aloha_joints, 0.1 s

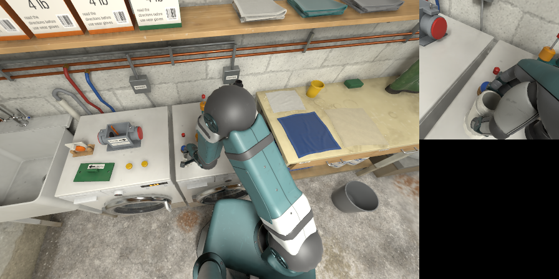R joints -52 44 129 -37 35, 332 403 108, -16 36 -92, 91 42 0, 33, tips 15 22 124, 22 70 125, 4 72 126. Torso joints 792. Base. Head 15 58. Camera 7 192 879, 51 14 -85, 26 -97 0
[-0.911, 0.775, 2.258, -0.639, 0.618, 0.35, 0.015, 0.022, 0.124, 0.022, 0.070, 0.125, 0.004, 0.072, 0.126, 0.792, 0.000, 0.000, 0.000, 0.262, 1.012]

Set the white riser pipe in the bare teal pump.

[-0.839, 0.628, 2.374, -0.609, 0.616, 0.19, 0.016, 0.043, 0.119, 0.021, 0.058, 0.122, 0.004, 0.064, 0.123, 0.792, 0.000, 0.000, 0.000, 0.260, 1.010]
